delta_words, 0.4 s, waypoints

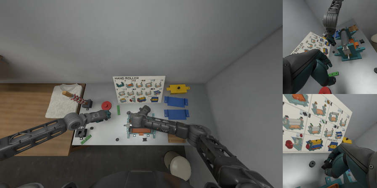R 25 831 158, -1 100 1, 62 0 78, 21, tips 15 29 124, 23 65 125, 6 64 126, -10 41 57. L -268 726 85, 1 100 0, -88 1 -47, 35, tips 15 -22 124, 21 -72 126, 4 -72 125, -12 -72 121. Base. Head 0 69. Camera 1723, 0 93 36, 100 0 0

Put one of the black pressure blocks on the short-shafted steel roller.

R left 31 up 45 near 28 ccw 31 close 15t501514496i499493498m500492497r500501498 L right 0 tipaway 0t500500500i500499500 B500500500
